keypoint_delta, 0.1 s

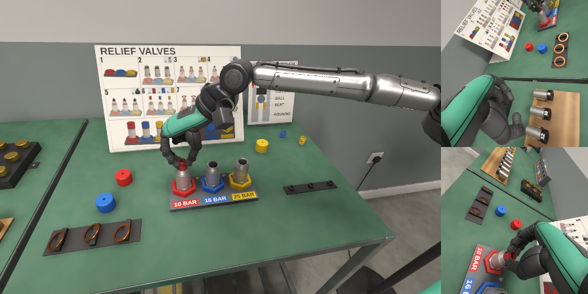R -67 325 348, 0 100 0, -100 0 6, 10, tips 15 33 124, 23 58 125, 6 58 125, -10 43 56, -22 42 51. L -503 280 200, 0 100 0, -62 0 -79, 13, tips 17 -27 107, 17 -67 108, 6 -43 74, -10 -41 66, -22 -40 59. Base. Head -22 31. Camera 432, 4 63 78, 100 -6 0

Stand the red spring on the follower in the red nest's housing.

R500504500490501501510501500t500510496i500496500m500494498r500500500l500500500 L500500500i500500500m500500499r500500500l500500500 B500500500 E501500
